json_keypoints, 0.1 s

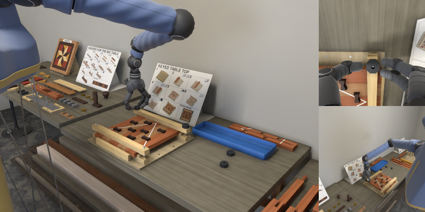R 655 -355 87, 0 1 -100, 88 -48 0, 42, tips 0 -33 159, 15 31 160, -15 32 160. Base. Camera -776 -992 724, 88 31 -37, 32 -95 -2
{"arm": {"points": [654.9, -355.5, 207.0, 627.6, -339.8, 87.0, 682.5, -369.6, 86.9], "thumb": [0.0, -33.3, 158.6], "index": [15.2, 31.3, 159.6], "middle": [-15.2, 31.8, 159.9]}, "base": [0.0, 0.0, 0.000]}

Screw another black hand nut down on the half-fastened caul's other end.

{"arm": {"points": [655.0, -355.5, 206.8, 626.1, -341.9, 86.9, 683.9, -367.4, 86.7], "thumb": [0.0, -33.9, 159.2], "index": [15.2, 31.6, 159.8], "middle": [-15.2, 31.9, 159.9]}, "base": [0.0, -0.1, 0.000]}
